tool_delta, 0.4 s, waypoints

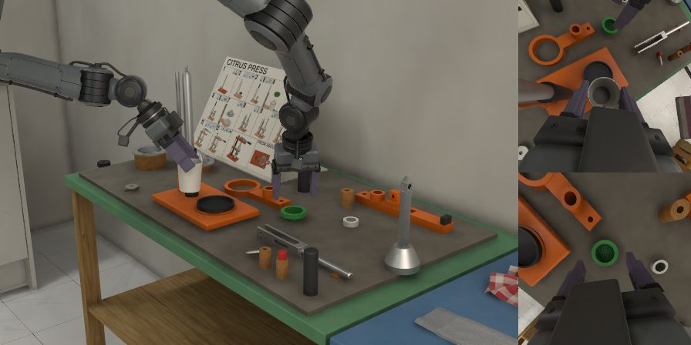R 75 615 1615, -3 97 26, 99 0 13, 76. L -167 547 1642, 61 79 -7, -5 -5 -100, 56. Base. Camera 1467, 0 33 94, 100 1 0

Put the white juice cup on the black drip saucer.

R501500502500500500500 L533491544517505489490 B499500500
